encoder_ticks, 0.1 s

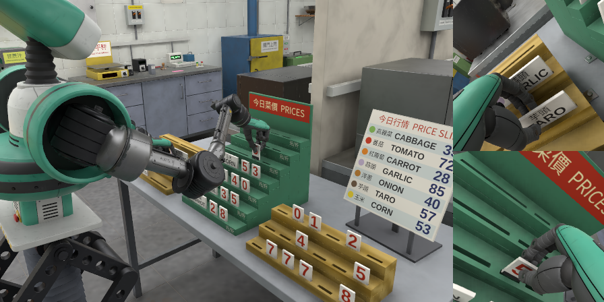R joints 59 7 -43 73 10 -76 42, 669 -32 211, 15 2 -99, 99 -5 15, 2, tips 14 39 125, 23 55 126, 6 56 125, -10 43 56, -22 42 50. L joints 7 56 -17 111 27 -47 37, 514 317 91, 21 0 -98, -98 1 -21, 19, tips 15 -30 124, 24 -64 125, 6 -64 126, -10 -40 66, -21 -39 60. Torso joints 284. Base. Camera -191 -930 662, 59 73 -35, 77 -64 -3
2720,2124,1564,2878,2166,1186,2525,2,14,39,125,23,55,126,6,56,125,-10,43,56,-22,42,50,2125,2689,1854,3311,2352,1508,2464,19,15,-30,124,24,-64,125,6,-64,126,-10,-40,66,-21,-39,60,284,0,0,2048

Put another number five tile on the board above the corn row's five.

2715,2124,1563,2875,2163,1194,2526,0,16,52,121,23,49,123,5,50,123,-11,42,56,-22,42,50,2125,2689,1854,3311,2351,1508,2464,19,15,-30,124,24,-64,125,6,-64,126,-10,-40,66,-21,-39,60,285,0,0,2048
